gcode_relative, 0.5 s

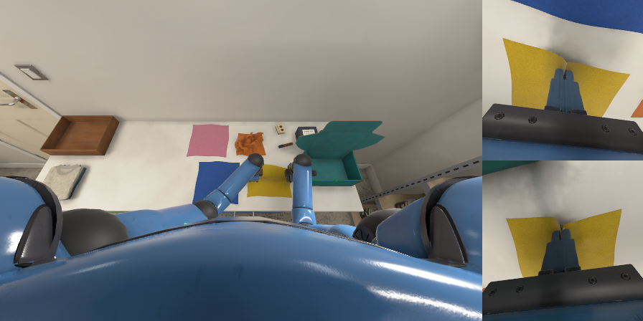R 418 -277 43, 0 0 -100, -100 1 0, 2. L 420 -66 43, 0 0 -100, 100 -1 0, 2. Base. Head 0 63. Camera 94 0 916, 46 0 -89, 0 -100 0

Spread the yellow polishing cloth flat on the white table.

T1 G91 G1 X12.3 Y-0.2 Z40.8 A0.0 B0.0 C0.0 S0.4
T2 G91 G1 X11.5 Y0.4 Z40.4 A-0.1 B-0.1 C0.1 S0.0
